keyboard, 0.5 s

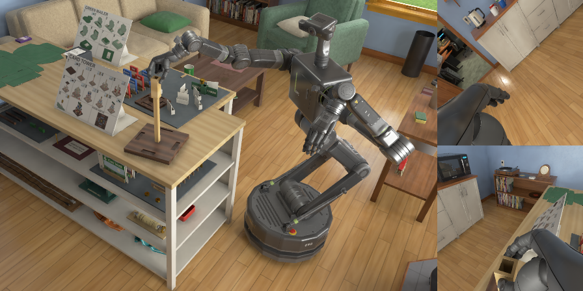R -213 829 1535, -22 81 -55, -93 0 36, 27, tips 15 24 124, 23 67 125, 6 67 125, -10 43 56, -22 42 51. L 424 890 1219, 0 100 0, 66 0 75, 96, tips 15 12 123, 21 -106 124, 4 -106 125, -13 -107 122, -28 -104 102. Base. Camera 1183, 4 60 80, 100 -7 0

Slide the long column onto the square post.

R> d2 f68 x15
